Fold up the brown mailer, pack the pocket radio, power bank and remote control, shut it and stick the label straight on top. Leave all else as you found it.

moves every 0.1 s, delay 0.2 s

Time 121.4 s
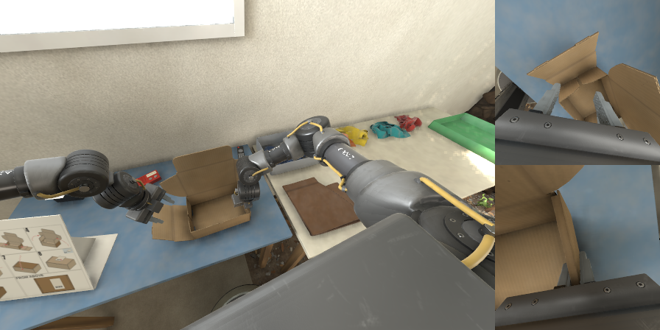C548 R501675349490595529594500534009e556578350 L429640319517595524539471587063e374548272

R506501501 L465507490522537503504
L465518491518530502500
L465529491513521501500
L468539491507511501500
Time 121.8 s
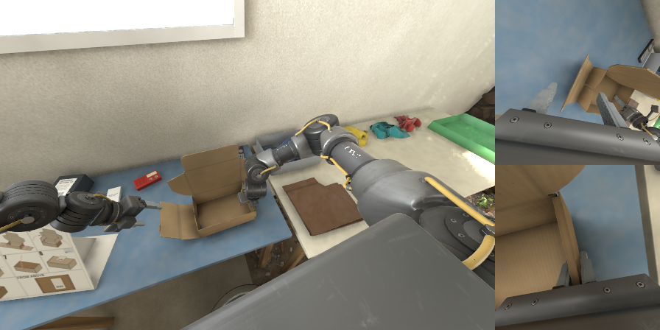C548 R505675351490595530594500534012e562577351 L414642316532586540578452541075e356556245

L473541491503505501500
L484528493
L494512497
hold
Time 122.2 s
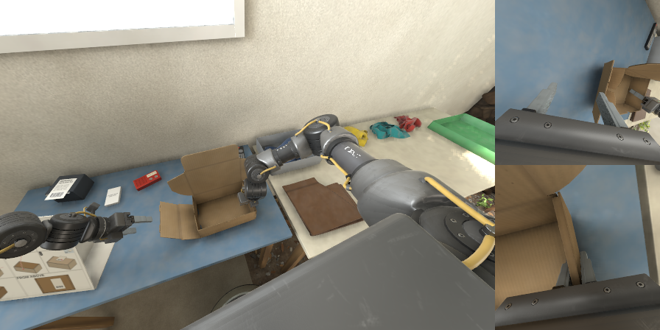C548 R505675351490595529594500534012e562577351 L404656312536583542582450529075e354565236

hold
hold
hold
hold
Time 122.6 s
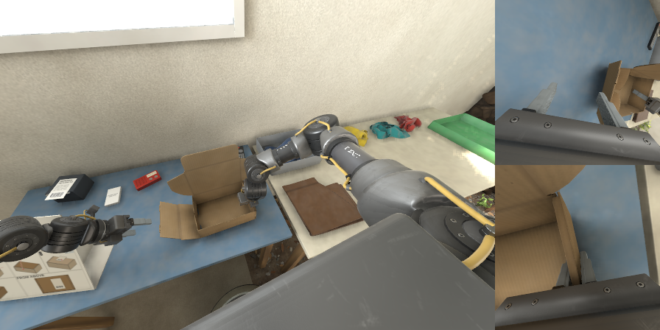C548 R505675351490595529594500534012e562577351 L404657312536583542582450529075e353565236

R502500498
hold
hold
hold
R500503499 L514510506e506505515
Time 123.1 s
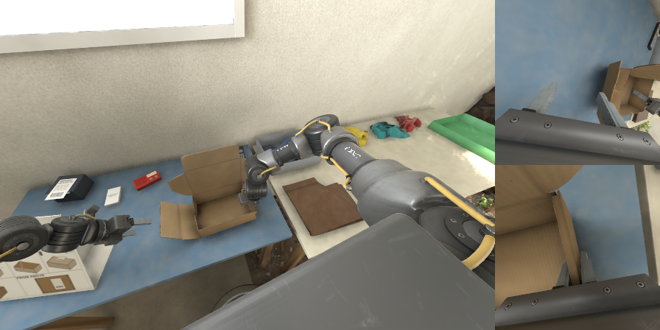C548 R506675350490595530594500534012e562577351 L404657312536583542582450529075e353565236

R500506500 L529517511500499500500
R500509500 L538508514500499501500
R501509501 L538491514499499503500
R501509501 L536478514498500505500
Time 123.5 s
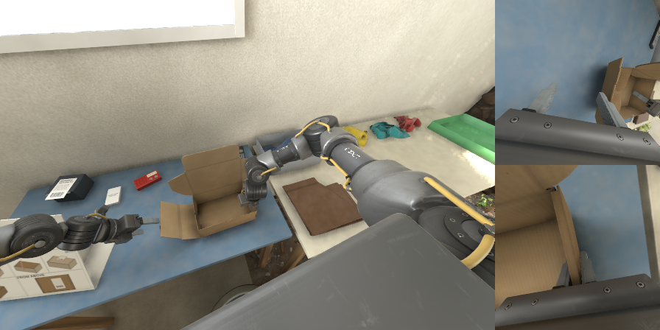C548 R506676350490595529594500534012e563578351 L411661315536583542581450530075e356567242

L536475514497500507500
L537477515497500510500e527477549
L540481516496500512500e536475557
L541486516495501513500e546476560
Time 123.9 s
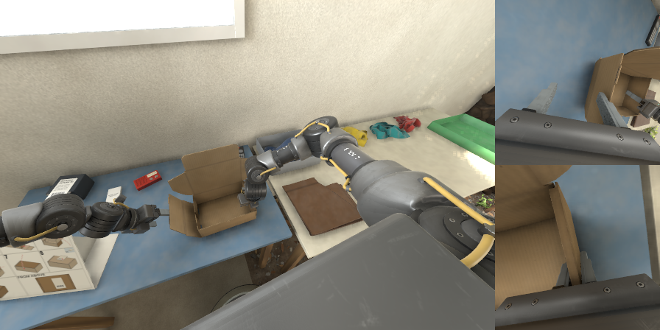C548 R506677350490596528594500534012e563579351 L425653320529587540585457532075e361564255

L541491516494500514500e556479561
L540498516494500516500e567482561
L538505516494500517500e575489554
L532515513494500516500e572499543
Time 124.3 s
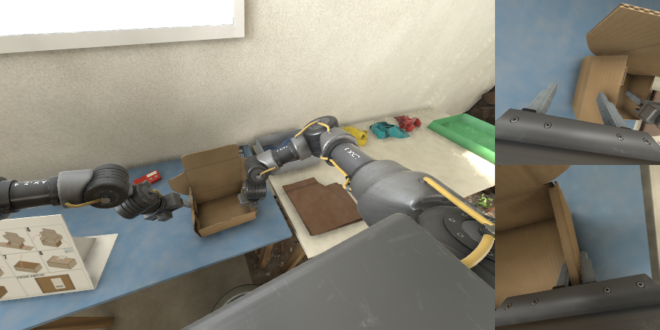C548 R506677350490596527594500534012e562578351 L441647326513593534591475534075e378555277

L525524510494500514500
L515532506496500510500
L509535504498500505496
L503535502499500502500
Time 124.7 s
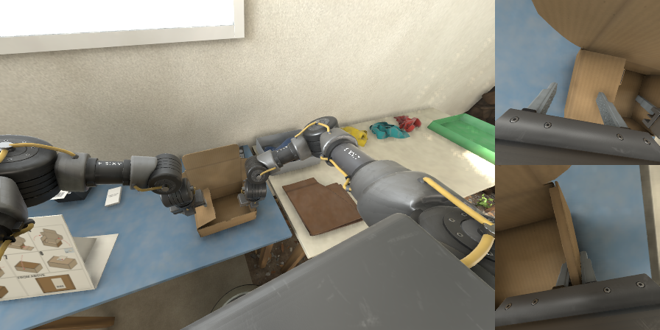C548 R506678350490596527594500534012e562579351 L452654330493596527594497535075e405554295

L500533501499500500483
L497529500
L495526499500500500485
L495523499
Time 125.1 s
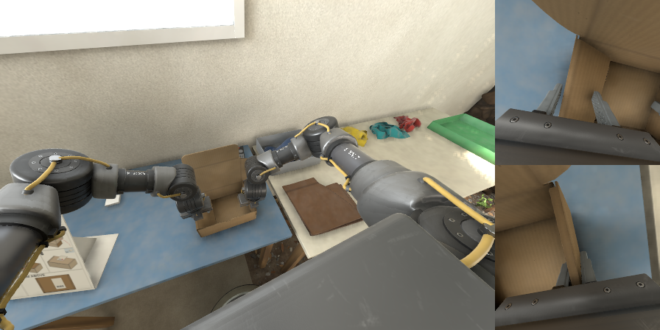C548 R506678350490596527594500534012e562579351 L454667331491596526594500535056e413564297

L494520499500500500491
L494510501
L493502501501500501485
L493496502502500502500
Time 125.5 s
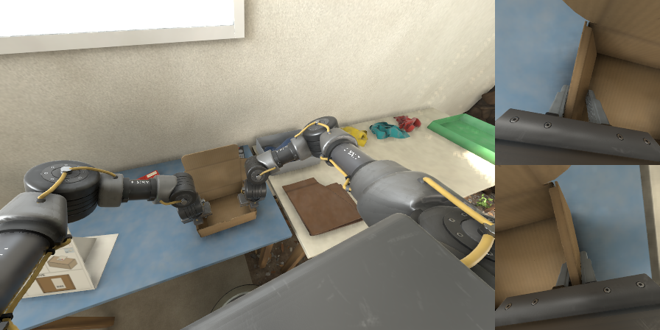C548 R506678350490596527594500534012e562579351 L452675330491596526594499535034e411571296

L491495502502500502500
hold
R500507502 L494499502
L495500501500500502490
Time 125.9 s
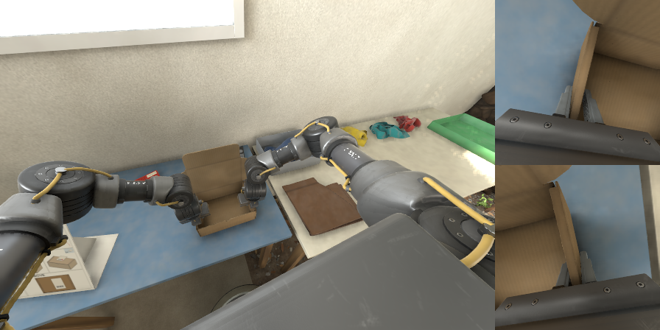C548 R505678350490596527594500534012e562579351 L450673330491595529594499534020e409570295

L495500501500500502490
L497500502500500501493
L498500502
L500500502501499500497
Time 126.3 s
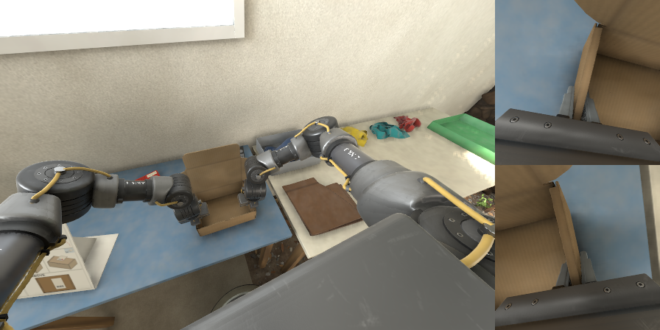C548 R506678350491596527594500534013e562579351 L449674330490595529594500534010e410570295

hold
L500502502501499499497
L500506502
L500510502e503506500
L500513502
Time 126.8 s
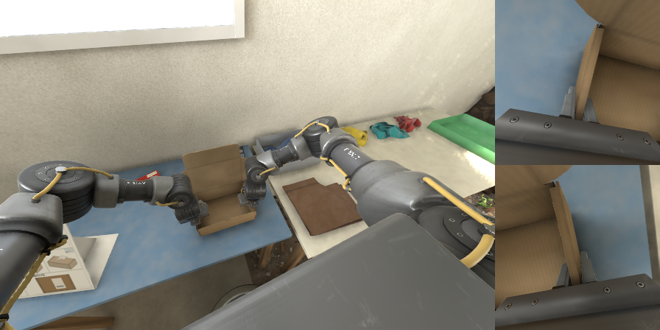C548 R506678350490596527594500533013e562579351 L449674330489595529594501534009e410570295

L500517502
L500520502
L500521501499499500504
hold
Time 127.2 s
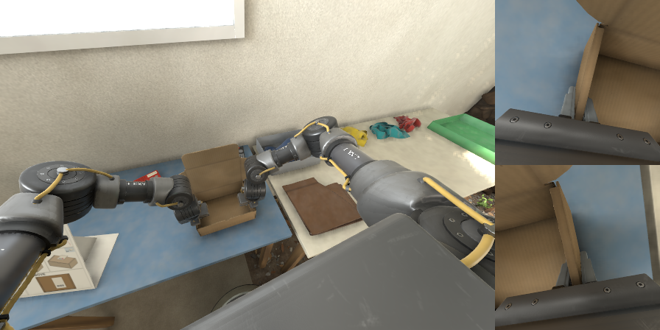C547 R505677351491596527594500533013e561579352 L449676331489595530594500534010e410572296

L500514501
L500512502
L500511502501499500510
L500511502501499500505
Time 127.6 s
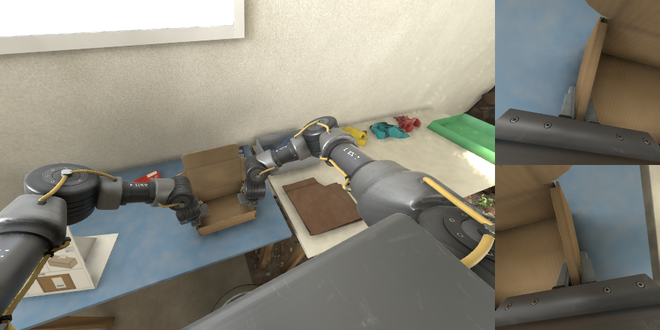C548 R505677351491596527594500533012e561579352 L449677331490595528594500534009e411572296

hold
L500509503
hold
hold
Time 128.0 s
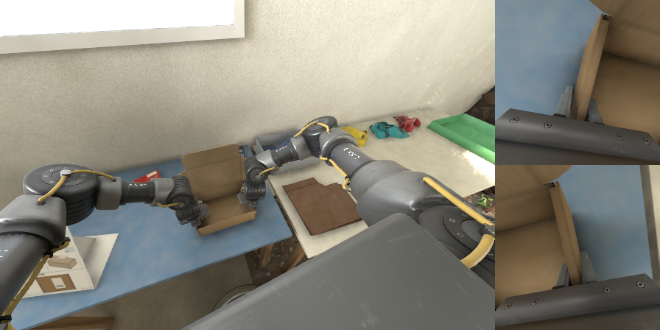C548 R505677351491596527594500533012e562579352 L449677330491596527594500534014e410572296

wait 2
R502500502502499501517 L499500503503499502516
R502491502 L499490503
R501475502 L500472503
R499459501 L501456501
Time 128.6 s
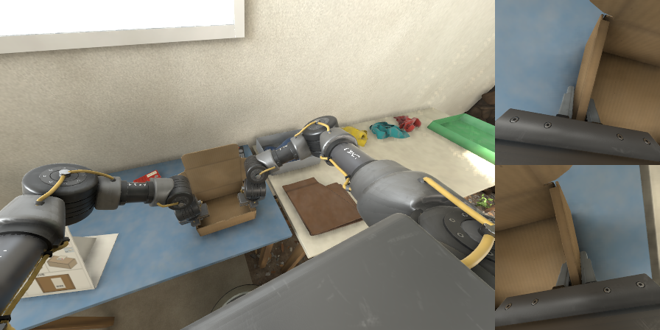C548 R506676350491596527594500534018e563578351 L449676330490596527594500534028e410571295

R499450499e498464507 L500446499e494458503
R500450498e497462506 L496447496501500500506e491458499
R502450495e495454506 L487451490501500498500e477459493
R504451490e492449504 L477457482502500497507
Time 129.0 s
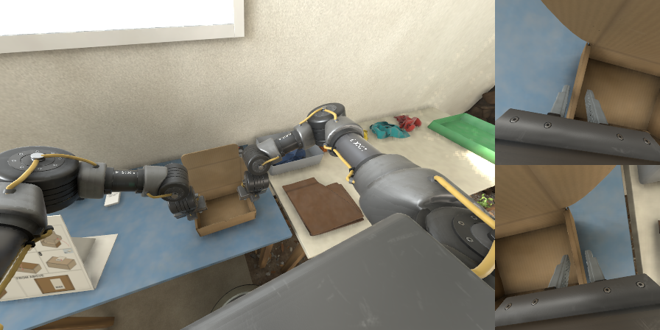C548 R506661350489595529594500534029e563569353 L449660330490595529594500534036e408561296

R506450484e487441501 L469460475502500495500
R507450478e487441497 L466461471503501495508
R509450476e489437493 L465462470503501494500
R510454478e492443490 L466463471503501494507
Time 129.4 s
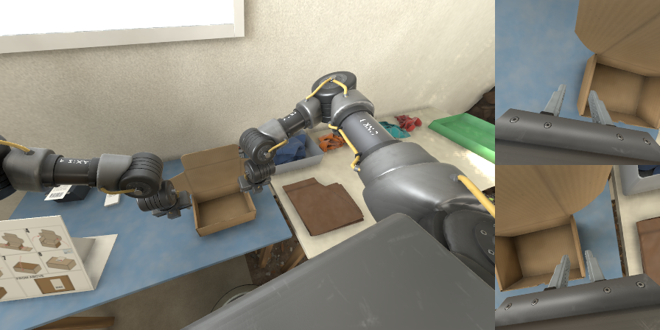C548 R508639344489595529594500534029e559544354 L438641321495594532594493534051e391544286

R507470487 L466463473502501494500
R503488494 L466464473502501495500
L465464472503500495500
R500501501 L467466474503500495500
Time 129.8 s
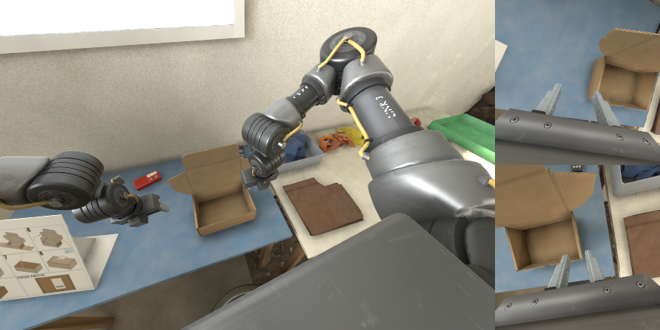C548 R511626339489595529594500534029e557528351 L425625310503593536593485532058e371534267

L479478482
L491491492
hold
L502500503499500500500
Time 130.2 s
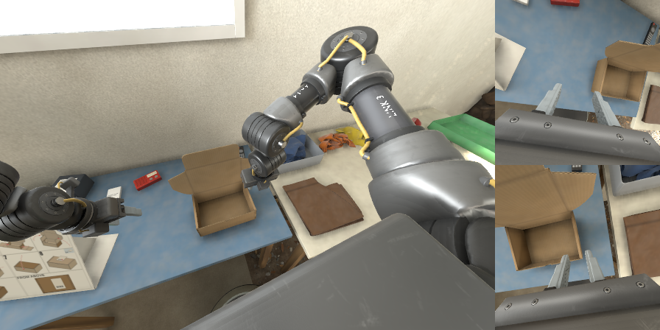C548 R511626339490595529594500534029e558528352 L416616303507592539593479531058e361530250

L501500502
hold
hold
hold
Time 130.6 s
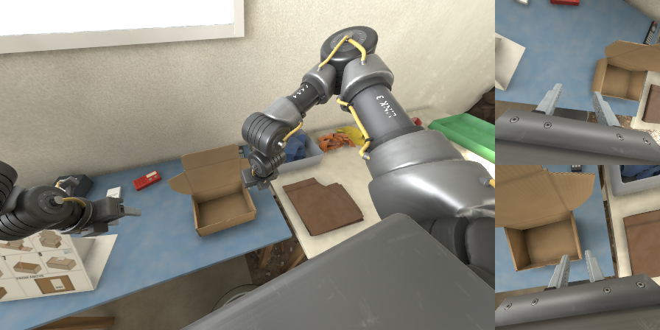C548 R511626338490595529594500534029e557528351 L416616302507592538593479532058e360530249

B500500502
B501500510
B504500525
R498500499 L499501499 B507500543
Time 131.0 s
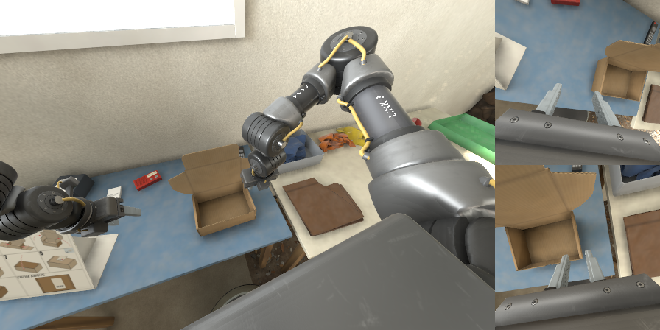C548 R511626339490595529594500534029e558528351 L416616303507592538593479532058e361530249

L497501498 B509500558
B510501568
B511501571
L500500499 B510501567
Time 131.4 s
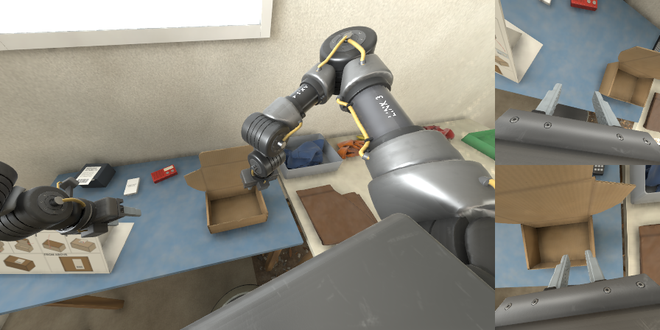C548 R511626338490595529594500534029e557529351 L416616302507592538593479532058e360530249

B509501557
B507500544
B504500527
L502500501
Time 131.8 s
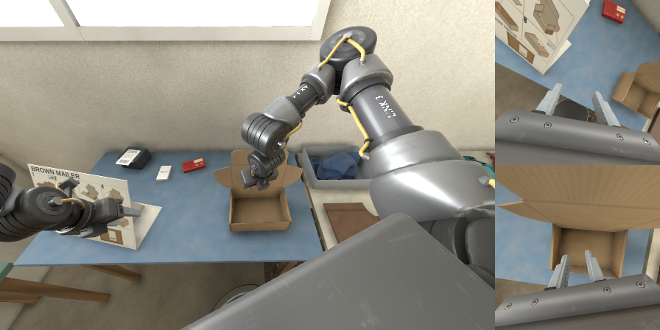C548 R511626339490595529594500534029e558529351 L416616302508592539593479532058e361530249

R503500500 L503499501
hold
hold
hold
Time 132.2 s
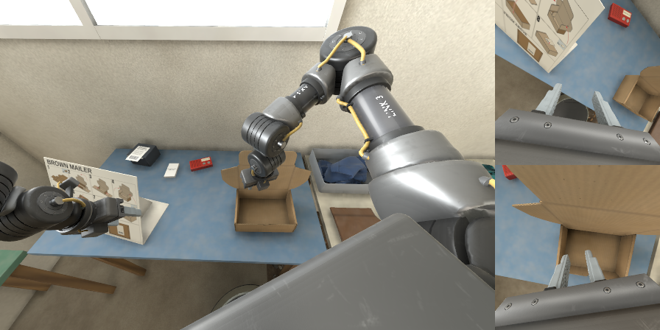C548 R511626339490595529594500534029e557529351 L416616303507592538593479532058e361530249

hold
hold
L500500500
hold
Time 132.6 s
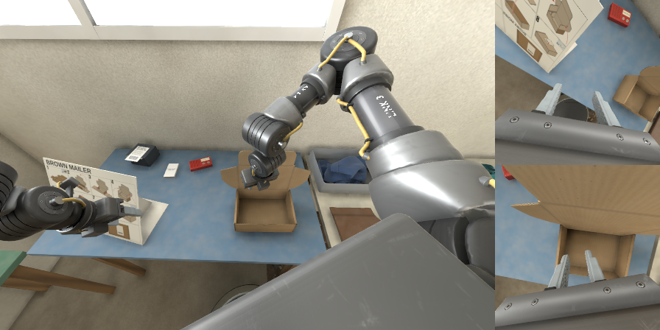C548 R511626339490595529594500534029e558529351 L416616303507592538593479532058e361530249

hold
hold
R509479507498502499504
R518457514496503498508
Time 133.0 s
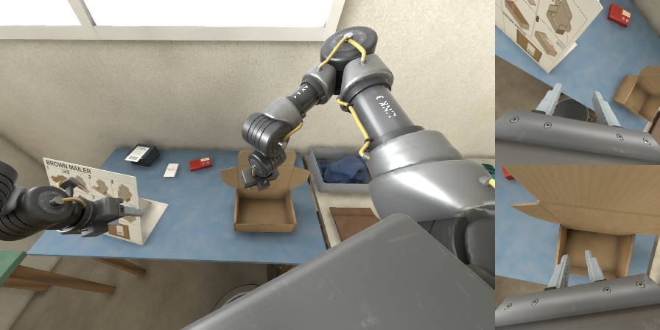C548 R511626339490595529594500534029e558529351 L416616303507592538593479532058e360530249

R524443519495504498500
R526444518494505498509
R527446521494506497500e542459475
R527450524494506496508e535461473
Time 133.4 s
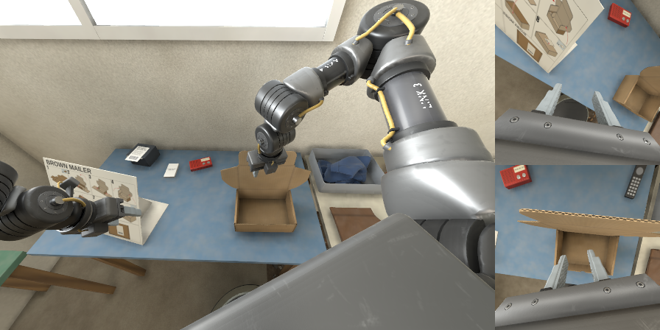C548 R519608345493597523596499529042e575516346 L416616303507592538593479532058e360531249

R529457531495508496500e529473477
R532468537495510496509e523485484
R534489544496512496500e513497494
R533511547498512496505
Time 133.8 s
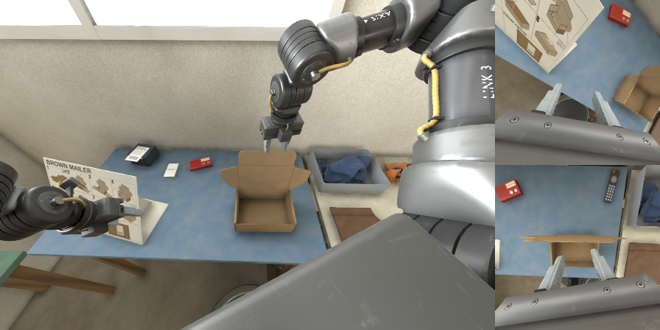C548 R529592355499599517598497521057e586505339 L416616303507592538593479532058e361530250

R529532545501512497500
R525543542503511498505
R522549538504509498500
R521550535504508499505
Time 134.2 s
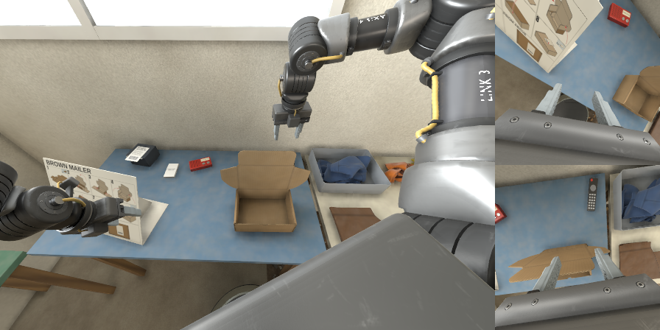C548 R541597372506599514600494505069e590508338 L416616303507592538593479532058e360530249

R520551534505508500500
R520552533505508500503e505543513
R520553534506507500500e506548512
R520553534506507501500e506550510
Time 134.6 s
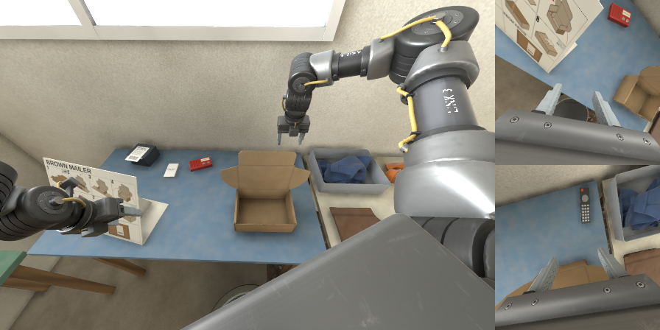C548 R549616386508598518600493493077e591521344 L416616303507592539593479532058e361530249

R521552534506507501500e508550506
R521552533506507501500e503547505
R523551533507507501500
R522551534507506502500
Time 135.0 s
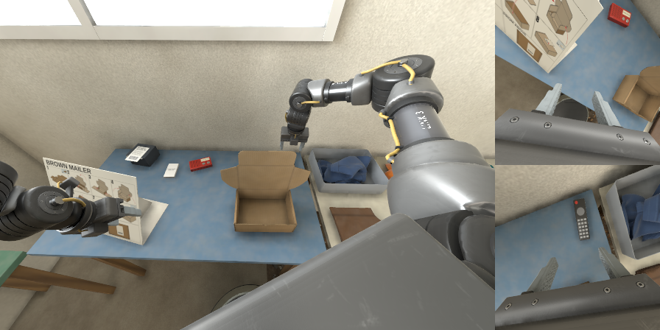C548 R559638401510597524598495482077e593544349 L416616303507592538593479532058e360530249

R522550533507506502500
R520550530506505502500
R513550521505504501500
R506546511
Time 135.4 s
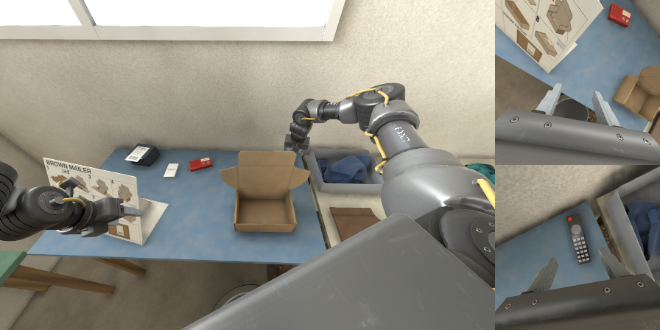C548 R568658414510595530596499474077e590559350 L416616303507592538593479532058e360530249

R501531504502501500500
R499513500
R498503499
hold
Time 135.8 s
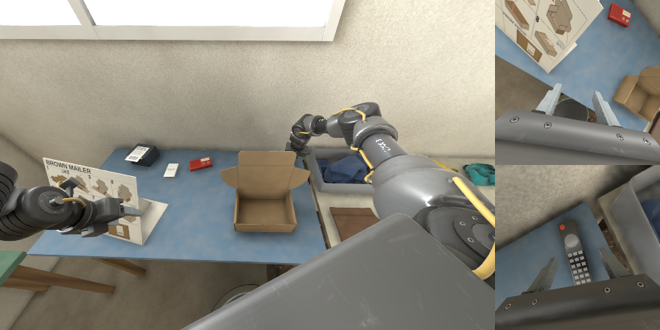C548 R570670417510594532596500472077e586568350 L416616303507592538593479532058e361530249

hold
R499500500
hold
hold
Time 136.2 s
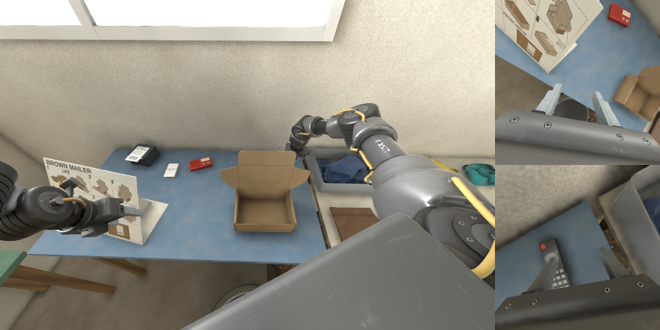C548 R569670417510594533596500472077e585568350 L416616303507592538593479532058e360531249

R483501497500498500500
R467503494500495500497
R458506492500494500500
R464509493500495500500
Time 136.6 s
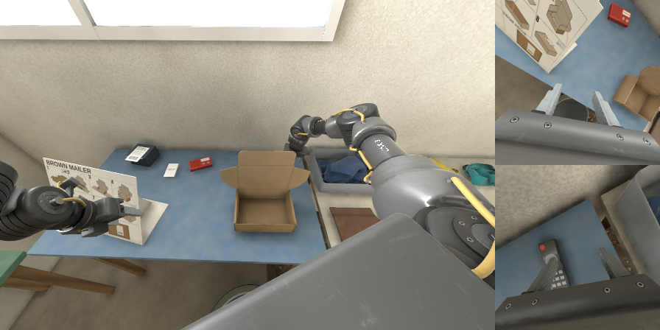C548 R565671416509594533596500473077e585568350 L416616303507592538593479532058e360531249

R477516496500497500491e480509502
R490520498
R500516499
hold
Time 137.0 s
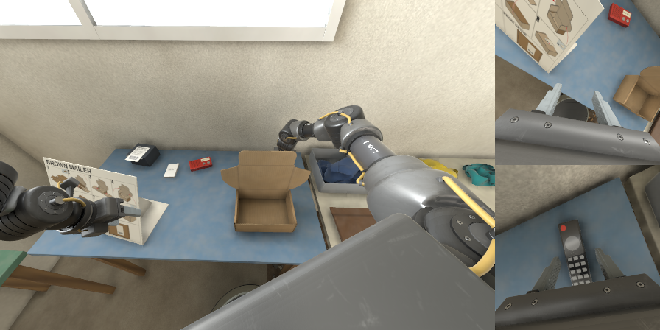C548 R553676414507594533598500479065e576572351 L416616303507592538593479532058e361530249

hold
R500499500500500500464
hold
R500500500
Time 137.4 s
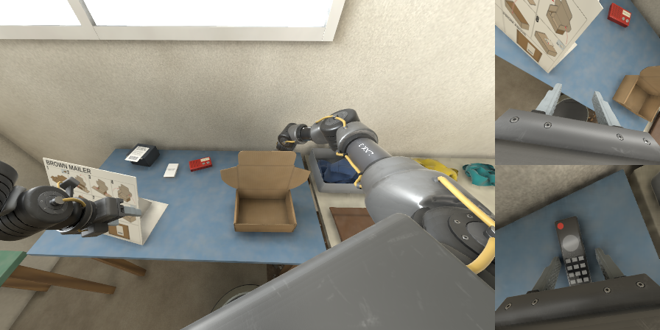C548 R553678414507594533598500479052e575573351 L416616303507592538593479532058e360530249

hold
hold
hold
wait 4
R501482498500499500500
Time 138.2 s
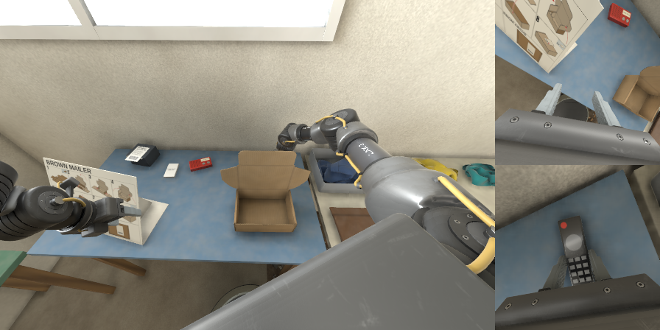C548 R554678414507594533598500479041e575573351 L416616303507592538593479532058e361530249

R502464495501496500500
R506449485502489502500
R511448471502480503500
R514448462503475503500
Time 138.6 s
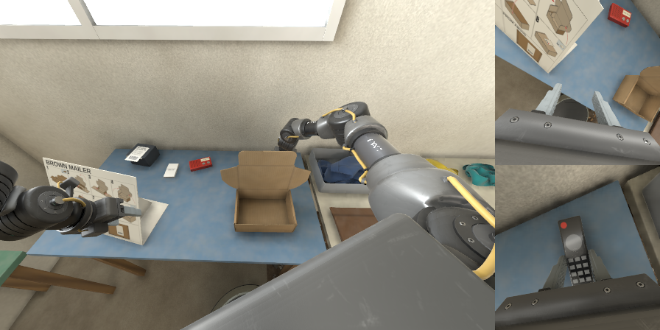C548 R554669413506594534598500483041e579568351 L416616302507592538593479532058e361530249

R515449458503472503500e574472468
R516451457503471503500e572480460
R519452457504470503500e569484454
R522456456504470503500e564488449
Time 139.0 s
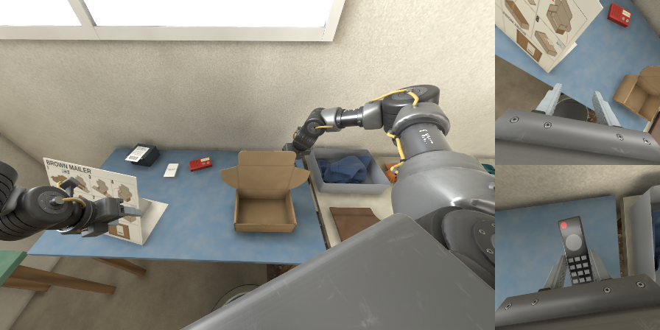C548 R560647396488592538598504521041e613552340 L416617303507592538593479532058e360531249

R525458453504469502500
R527460452504469502500
R528465450505468501500
R529469447505466500500
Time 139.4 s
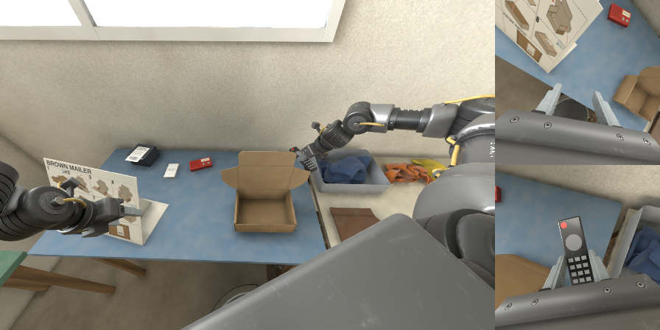C548 R569631378470589534581504559041e636550319 L416617303507592538593479532058e360531249

R526475444505465499500e531522440
R516487440504463498500e522522452
R502501438503463496500
R481515448501469495500
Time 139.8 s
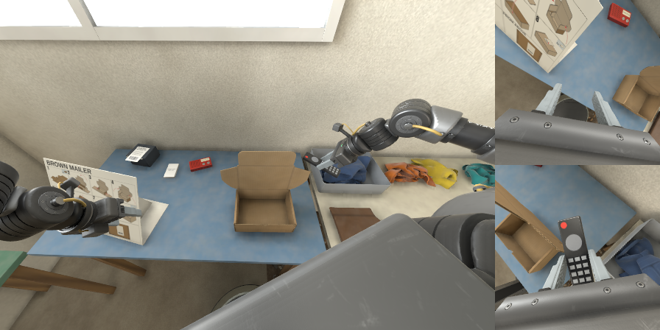C548 R579620357457587524545498589041e650557295 L416616303507592538593479532058e360531249

R462526460500476495500
R448531474498483495500
R443531482498489495500
R441529489498493496500
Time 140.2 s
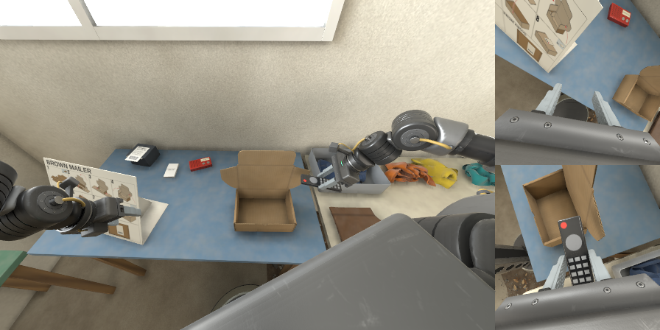C548 R567629340458590509512495599041e647555301 L416616303507592539593479532058e360530249

R440528493498496497500
R439528496498497497500
R438528496498498497500
R438527497498498497500e425509555
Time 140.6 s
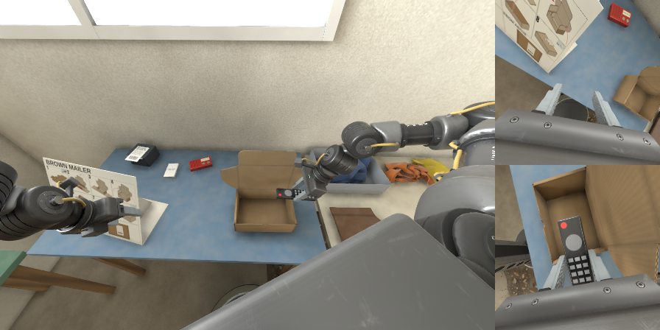C548 R544640336463593504504498600041e627551329 L416616303507592538593480532058e360530249

R442525497498498498500e429510543
R462516498e452508524
R484506498
hold
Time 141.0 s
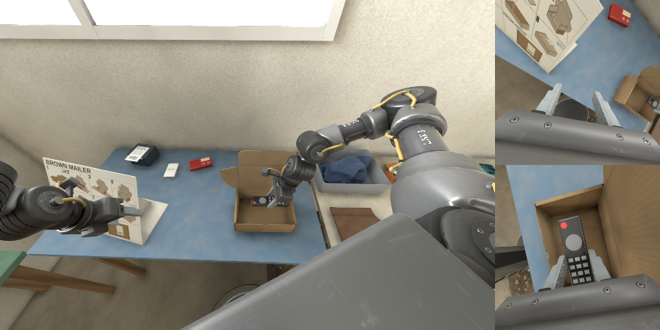C548 R523650334466594500501500600041e601555346 L416617303507592538593479532058e361531249

R502499500500500500500
hold
hold
R504516501
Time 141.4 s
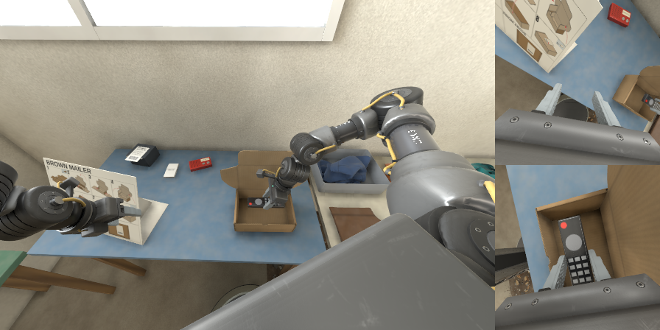C548 R522650335466594500501500600041e599555347 L416616303507592538593480532058e360530249

R508532501500499500500
R509543500500499500500
R504542501
R501541500
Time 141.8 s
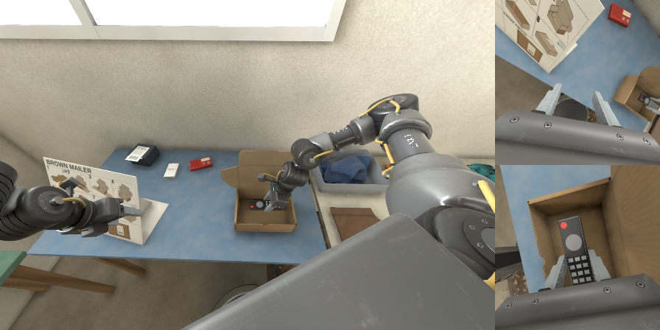C548 R524660335466594500500500600041e601562346 L416616303507592538593479532058e361530249

R499537500
R499528499e494517499
R500518499500500500515
R501508500
